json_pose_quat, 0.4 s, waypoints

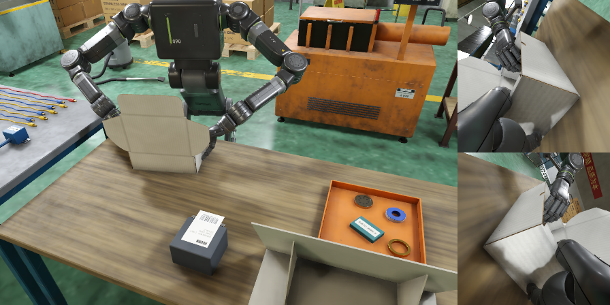R 481 -131 25, 46 17 -87, 5 98 21, 4, tips 13 41 120, 20 59 123, 4 61 123, -12 63 121, -28 66 109. L 487 117 23, 43 -21 -88, 4 98 -21, 5, tips 12 -41 123, 21 -59 126, 4 -62 125, -13 -64 122, -28 -67 110. Base. Camera 1490 363 778, -80 -11 -59, -11 99 -4
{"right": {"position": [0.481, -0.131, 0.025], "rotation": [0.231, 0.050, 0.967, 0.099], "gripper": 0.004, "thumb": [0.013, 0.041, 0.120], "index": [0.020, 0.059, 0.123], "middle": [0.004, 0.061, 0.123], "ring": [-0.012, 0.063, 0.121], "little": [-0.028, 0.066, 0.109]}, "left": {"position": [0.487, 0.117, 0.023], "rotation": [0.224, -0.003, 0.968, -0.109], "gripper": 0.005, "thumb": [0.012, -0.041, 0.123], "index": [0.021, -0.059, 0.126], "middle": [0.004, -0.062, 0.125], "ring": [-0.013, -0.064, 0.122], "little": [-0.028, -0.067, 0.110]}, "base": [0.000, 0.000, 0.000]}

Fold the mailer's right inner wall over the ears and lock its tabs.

{"right": {"position": [0.481, -0.132, 0.005], "rotation": [0.226, 0.050, 0.968, 0.095], "gripper": 0.000, "thumb": [0.016, 0.046, 0.119], "index": [0.021, 0.057, 0.123], "middle": [0.004, 0.062, 0.123], "ring": [-0.012, 0.062, 0.121], "little": [-0.027, 0.064, 0.109]}, "left": {"position": [0.485, 0.119, 0.012], "rotation": [0.221, -0.002, 0.969, -0.107], "gripper": 0.000, "thumb": [0.016, -0.052, 0.119], "index": [0.021, -0.049, 0.122], "middle": [0.004, -0.057, 0.123], "ring": [-0.013, -0.063, 0.121], "little": [-0.027, -0.064, 0.109]}}
